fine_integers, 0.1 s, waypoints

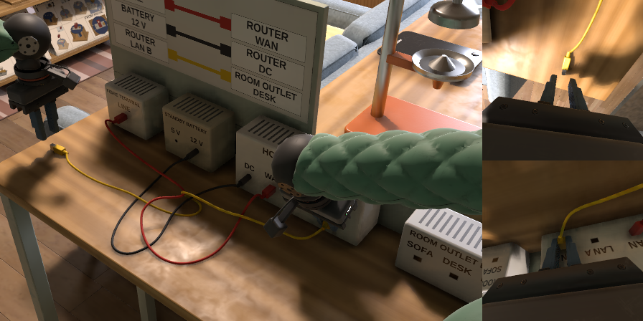R 768 -49 47, 50 0 -86, 0 100 0, 14. L 643 553 47, 0 0 -100, -100 -10 0, 24. Base. Camera 89 -380 721, 64 49 -60, 62 -79 1
76833,-4908,4736,59,26140,-27,1378,64251,55323,4708,23252,-21108,20,2379,0,0,0

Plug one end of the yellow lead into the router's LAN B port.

76746,-4874,4704,73,26136,4,0,64301,55332,4681,23253,-21109,28,2379,-26,-5,-7
